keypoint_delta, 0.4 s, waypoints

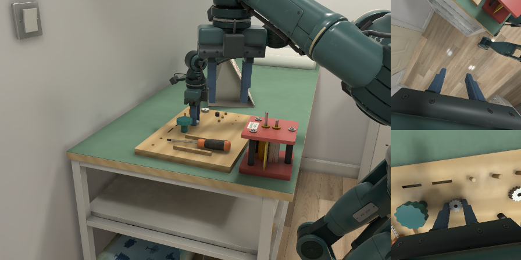R 6 477 1224, 0 100 0, 27 0 96, 30. L 61 203 647, 0 100 1, 100 0 5, 46. Base. Camera 1310, 1 39 92, 100 -1 0

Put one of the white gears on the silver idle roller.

R500496500503500510497500490 B500500500
